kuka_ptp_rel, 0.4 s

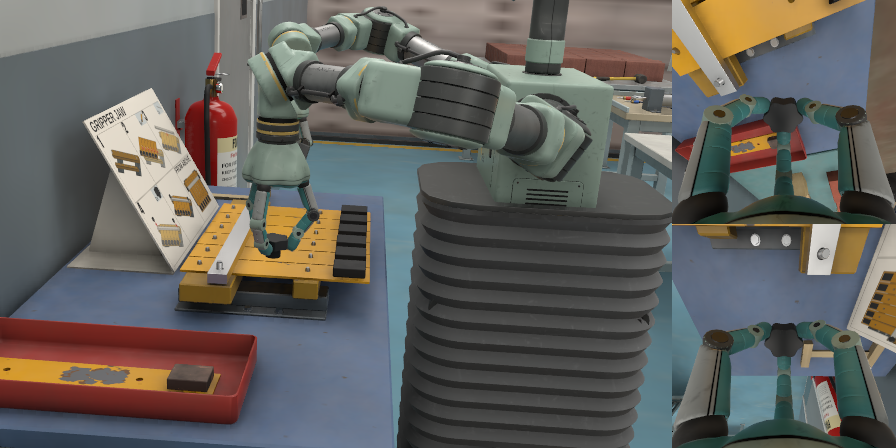R joints 114 40 -110 101 -103 99 -126, 498 -218 140, 0 0 -100, 88 -48 0, 33, tips 0 -24 146, 20 12 146, -23 13 146. L joints 121 61 -114 108 138 -107 90, 448 350 147, 1 0 -100, -98 -21 -1, 33, tips 0 24 146, 23 -13 145, -20 -12 145. Torso joints 288. Base. Camera 315 1422 516, 4 -95 -30, -100 -6 5

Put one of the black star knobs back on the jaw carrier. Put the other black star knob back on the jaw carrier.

R: PTP_REL {A1 -1.77, A2 -9.26, A3 0.74, A4 -8.45, A5 1.95, A6 -0.61, A7 -13.79}
R: GRIP(18.7)
L: PTP_REL {A1 -0.74, A2 -8.75, A3 -3.29, A4 -9.52, A5 0.48, A6 5.17, A7 17.18}
L: GRIP(17.9)
L: SET_thumb({thumb_x 0.0, thumb_y -1.5, thumb_z -1.5})
L: SET_index({index_x -3.5, index_y 2.0, index_z -2.6})
L: SET_middle({middle_x 3.1, middle_y 1.6, middle_z -2.5})
